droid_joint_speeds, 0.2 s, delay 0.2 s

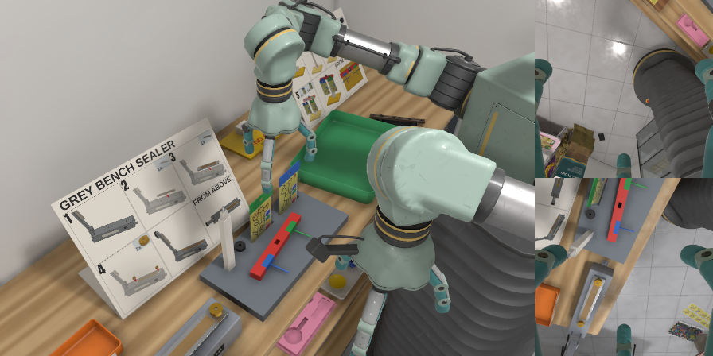R joints 112 43 -89 96 -120 132 81, 484 -241 351, -1 0 -100, -29 96 0, 120, tips 0 -68 146, 59 34 147, -59 34 147. L joints 117 22 -97 78 -108 121 -75, 533 109 372, 0 0 -100, 0 -100 0, 142, tips 0 82 147, 71 -41 147, -71 -41 147. Torso joints 379. Base. Camera 825 328 892, -37 -65 -66, -86 50 -1

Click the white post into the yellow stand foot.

[-0.06, 0.00, -0.09, -0.13, -0.02, -0.13, -0.35, 0.27, 0.000, 0.012, 0.000, -0.017, -0.004, 0.000, 0.017, -0.004, 0.000, 0.00, 0.00, 0.00, 0.00, 0.00, 0.00, 0.00, 0.00, 0.000, 0.000, 0.000, 0.000, 0.000, 0.000, 0.000, 0.000, 0.000, 0.000, 0.000, 0.000, 0.00]
